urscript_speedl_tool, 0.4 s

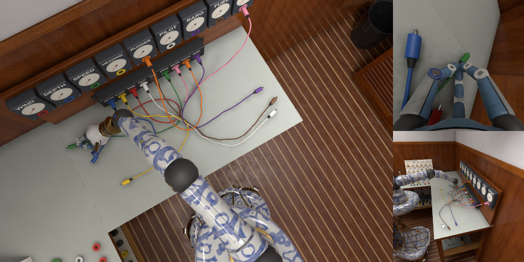R -450 1150 160, -78 58 -25, -54 -42 73, 0, tips 0 -7 149, 5 4 149, -8 7 149. Base. Camera 2018, 0 98 18, 100 0 0

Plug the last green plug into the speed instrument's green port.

speedl(in_tool([0.006, 0.004, -0.004, 0.00, 0.00, 0.00]), a=5)
rq_move(222)
set_thumb([0.000, 0.026, -0.016])
set_index([-0.033, -0.019, -0.025])
set_middle([0.037, -0.021, -0.025])
set_base([0.000, 0.000, 0.000])
